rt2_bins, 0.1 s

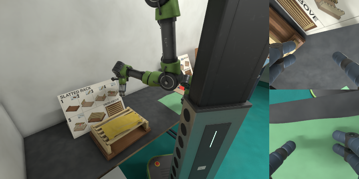R 305 -126 50, 1 0 -100, -46 89 0, 57, tips 0 -38 146, 12 36 147, -12 37 147. L 327 396 184, 0 0 -100, 96 -27 0, 57, tips 0 38 145, 12 -37 147, -12 -36 146. Base. Camera -572 418 734, 86 -10 -51, -13 -99 -2

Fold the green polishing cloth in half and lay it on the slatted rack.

0 128 128 127 128 128 128 139 128 128 128 128 128 128 128 128 128 139 112 123 128 128 119 139 128 128 128 128 128 128 128 128 128 128 128 128
